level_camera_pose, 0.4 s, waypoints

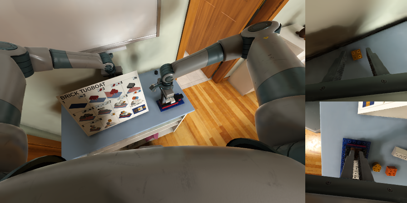R 72 648 371, 0 100 0, -36 0 93, 12. L -273 669 569, -5 95 31, 99 0 15, 56. Base. Head -5 61. Camera 718, 0 87 49, 100 0 0
R518662343500600500464500593012 L432667392495595531599500515056 B500500500 E500500

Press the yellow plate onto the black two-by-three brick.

R518666343
